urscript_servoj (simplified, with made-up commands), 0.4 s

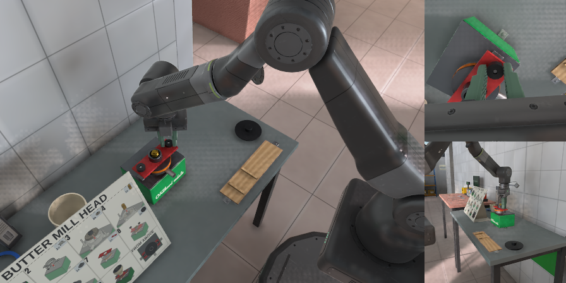R joints -10 55 69 0 55 -115, 659 37 145, 0 0 -100, -82 -57 0, 23. Torso joints 412. Base. Camera 284 481 868, 29 -55 -78, -87 -50 3
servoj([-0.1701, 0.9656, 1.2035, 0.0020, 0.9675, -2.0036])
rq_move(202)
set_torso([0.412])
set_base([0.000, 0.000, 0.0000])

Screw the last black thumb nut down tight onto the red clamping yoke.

servoj([-0.1710, 0.9656, 1.2038, -0.0008, 0.9681, -1.3597])
rq_move(255)
set_base([0.000, 0.000, -0.0001])
